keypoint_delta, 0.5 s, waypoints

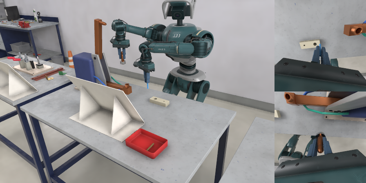R -134 474 1541, 0 100 0, -93 0 36, 19. L 25 556 1291, 0 100 1, -53 -1 85, 7. Base. Camera 710, -3 44 90, 100 6 0

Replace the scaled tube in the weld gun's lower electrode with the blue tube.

R500499500483500507517500494 L375466550505500494493500503 B500500500
